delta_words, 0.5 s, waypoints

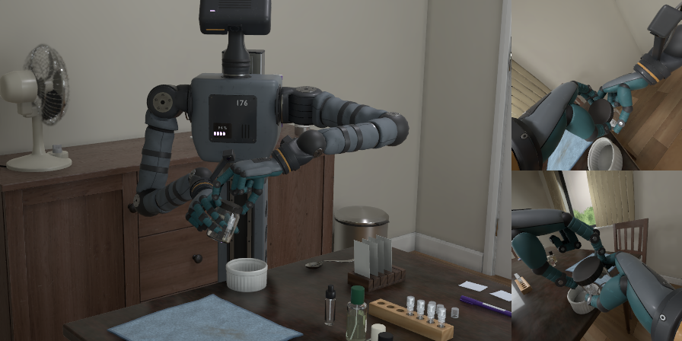R -61 531 1725, 58 54 -61, -52 -33 -79, 41, tips 16 17 124, 25 72 125, 7 75 125, -10 44 56, -22 42 51. L -49 482 1737, -41 91 -9, 88 42 22, 49, tips 22 -16 124, 23 -81 126, 6 -79 125, -10 -43 56, -22 -42 51. Camera 641, 0 23 97, 100 -1 0

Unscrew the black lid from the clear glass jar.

R left 1 up 2 tipright 1 close 15t501535489i498485496m499486495r500498500l501500500 L away 1 tipaway 11 ccw 23 tipleft 3 close 15t496464490i498524495m500519494r500501500l501500500
